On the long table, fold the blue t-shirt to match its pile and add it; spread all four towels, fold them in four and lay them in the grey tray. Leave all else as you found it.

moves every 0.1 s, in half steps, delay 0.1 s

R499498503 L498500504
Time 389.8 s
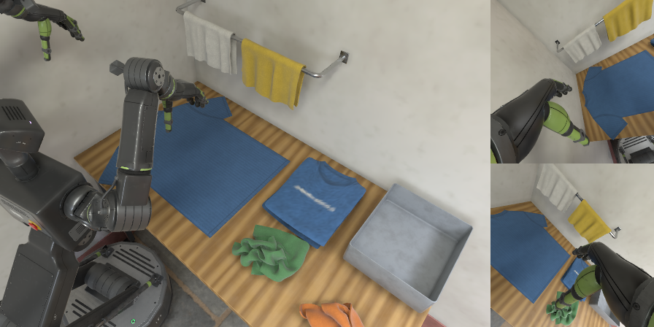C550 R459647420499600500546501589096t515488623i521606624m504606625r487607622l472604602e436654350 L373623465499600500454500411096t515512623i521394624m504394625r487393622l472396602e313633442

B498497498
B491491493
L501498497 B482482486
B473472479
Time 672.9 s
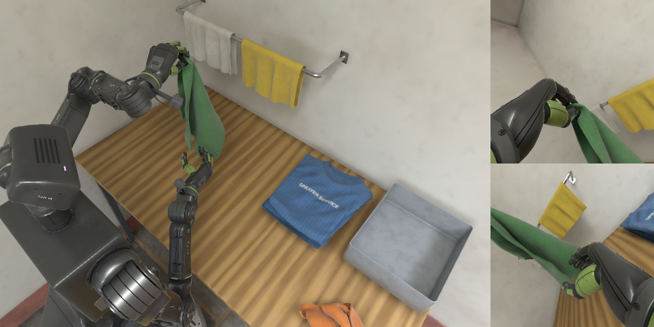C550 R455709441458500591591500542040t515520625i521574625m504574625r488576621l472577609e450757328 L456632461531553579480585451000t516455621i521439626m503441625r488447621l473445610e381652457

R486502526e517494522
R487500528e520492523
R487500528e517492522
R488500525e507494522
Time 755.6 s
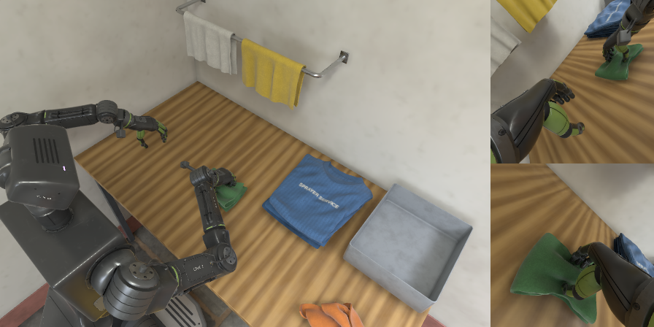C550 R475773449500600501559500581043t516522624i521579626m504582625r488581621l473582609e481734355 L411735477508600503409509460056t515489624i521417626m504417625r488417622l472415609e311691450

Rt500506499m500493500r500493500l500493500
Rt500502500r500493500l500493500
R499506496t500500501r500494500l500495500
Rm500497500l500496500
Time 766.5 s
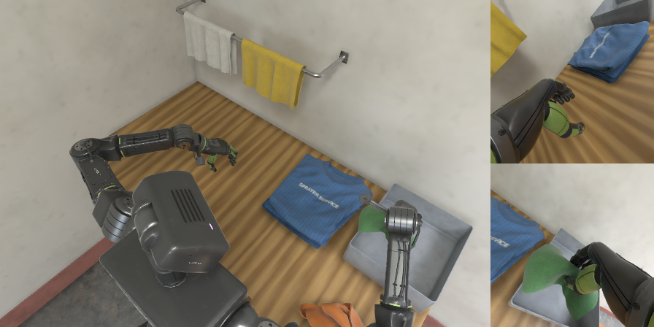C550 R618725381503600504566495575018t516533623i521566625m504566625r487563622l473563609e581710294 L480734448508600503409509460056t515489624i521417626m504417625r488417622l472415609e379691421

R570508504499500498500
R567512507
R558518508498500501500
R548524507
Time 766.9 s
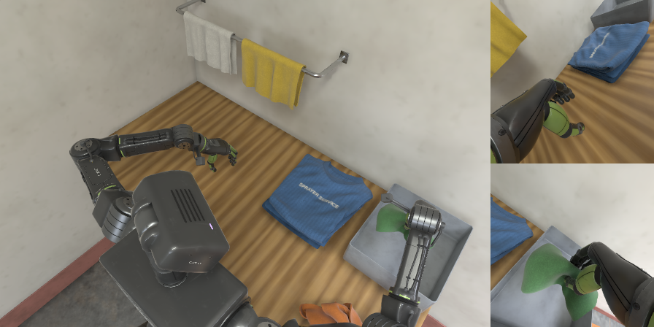C550 R632729382502600503566497575018t516533623i521566625m504566625r487563622l473563609e582707299 L480734448508600503409509460056t515489624i521417626m504417625r488417622l472415609e379691421

R539542508498500501500
R532562508
R522578507497500499500
R516584506497500499500
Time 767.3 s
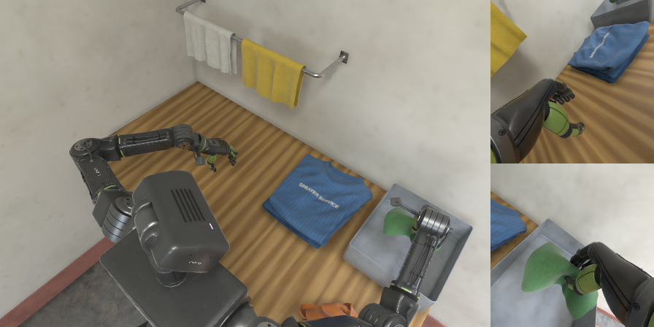C550 R638743384501600501565499576018t516533623i521566625m504566625r487563622l473563609e580709304 L480734448508600503409509460056t515489624i521417626m504417625r488417622l472415609e379690421

R509580503498502501500
R503570501
R500560500
R499552498
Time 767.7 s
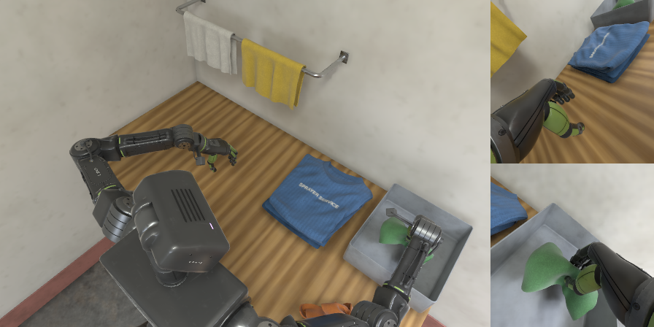C550 R639757384500600500566500575018t516533623i521566625m504566625r487563622l473563609e577713306 L480734448508600503409509460056t515489624i521417626m504417625r488417622l472415609e379690421

R499546498
R499540498
R499522498
R499506498
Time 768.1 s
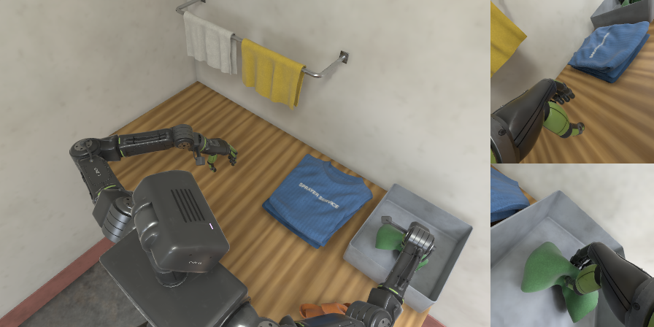C550 R639766384500600500566500575018t516533623i521566625m504566625r487563622l473563609e576716307 L480734448508600503409509460056t515489624i521417626m504417625r488417622l472415609e379690421

hold
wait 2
R499500498
R499502498
R499504498
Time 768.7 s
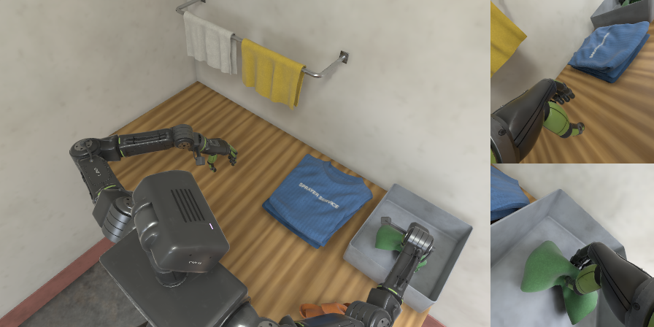C550 R639766384500600500566500575018t516533623i521566625m504566625r487563622l473563609e575716308 L480734448508600503409509460056t515489624i521417626m504417625r488417622l472415609e379690421

R499504498
R499506498
R499508498
R501508497500498500500
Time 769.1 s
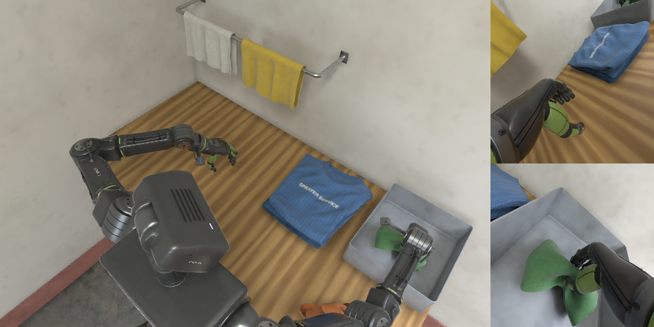C550 R639768385500600500566500575018t516533623i521566625m504566625r487563622l473563609e575716308 L480734448508600503409509460056t515489624i521417626m504417625r488417622l472415609e379690421

R499510496
R499508498500500500500
R499510498
R499498498
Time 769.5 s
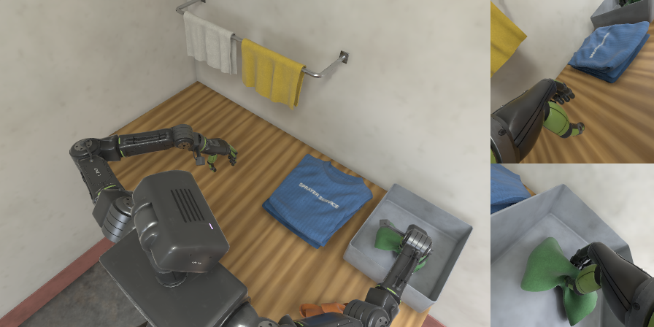C550 R639770384500600500566500576018t516533623i521566625m504566625r487563622l473563609e575717309 L480734448508600503409509460056t515489624i521417626m504417625r488417622l472415609e379691421

hold
hold
hold
hold
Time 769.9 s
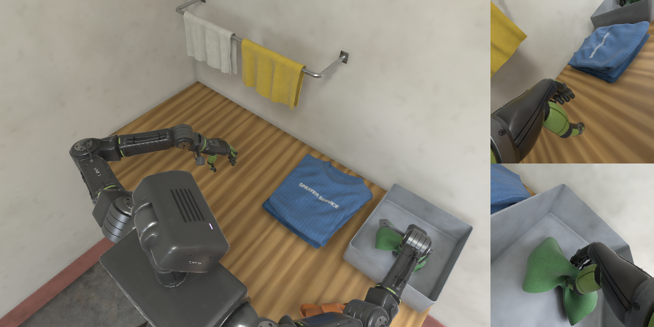C550 R639770384500600500566500576018t516533623i521566625m504566625r487563622l473563609e575717309 L480734448508600503409509460056t515489624i521417626m504417625r488417622l472415609e379691421

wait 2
R501498497t501511497i500492498m500496499
Rt500503499i500497499m500499499r500502500l499504500
Rt499495501i500501500m500502500r500505500l500507500
Rt499494501i500502500r500506500l500507500
R499500498t499495500m500501500
Rt499496500i500501500m500501500r500503500l500503500
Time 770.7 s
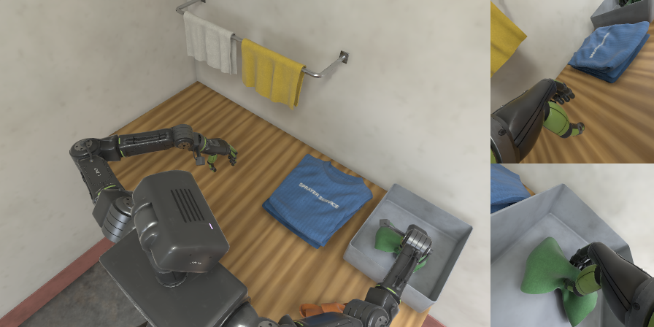C550 R639770384500600500566500575028t515525625i521569625m504568625r487568622l473570609e575717309 L480734448508600503409509460056t515489624i521417626m504417625r488417622l472415609e379691421

Rt499496500i500502500m500503500r500503500l500503500
R499500496t500496500i500503500m500504500l500503500
Rt500495500i500505500m500505500r500504500l500504500
Ri500505500m500503500
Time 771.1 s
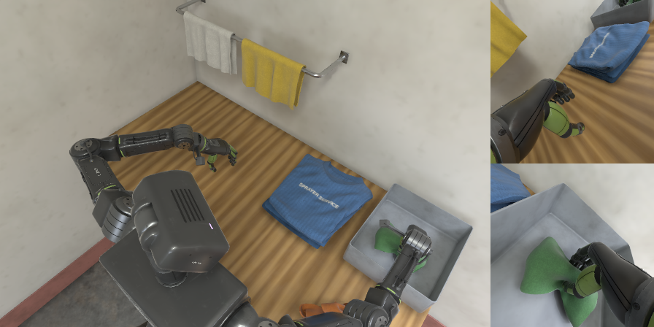C550 R639770384500600500566500575037t515520625i521572625m504572625r487572622l473573610e575717308 L480734448508600503409509460056t515489624i521417626m504417625r488417622l472415609e379691421

Rt500497500m500501500
Rt500498500i500503500m500502500r500503500l500503500
Rm500503500r500503500l500504500
Rr500503500
Rt500497500i500503500m500505500r500505500l500505500
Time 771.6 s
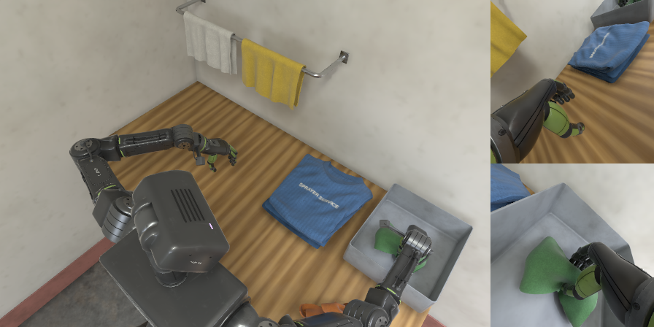C550 R639770384500600500566500575044t515517625i521576625m504576625r487576622l472578610e575717308 L480734448508600503409509460056t515489624i521417626m504417625r488417622l472415609e379691421

Ri500503500
R501498497
Rt500498500i500502500
R499498498t500496500i500504500m500503500r500504500l500504500
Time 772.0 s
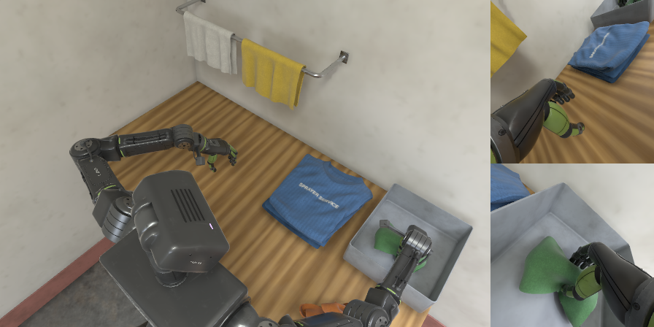C550 R639770384500600500566500575050t515515625i521579625m504580625r487580622l472582610e575717309 L480734448508600503409509460056t515489624i521417626m504417625r488417622l472415609e379690421

Rm500503500
hold
Rt500498500i500502500m500502500
Rt500496500i500504500m500504500r500503500l500503500
